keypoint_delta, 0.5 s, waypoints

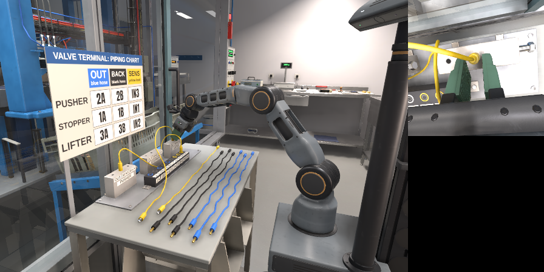R -126 307 1150, -48 86 17, 33 0 94, 19. Base. Camera 408, 0 26 97, 100 -1 0

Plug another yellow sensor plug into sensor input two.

R530414450544521496555521491 B500500500
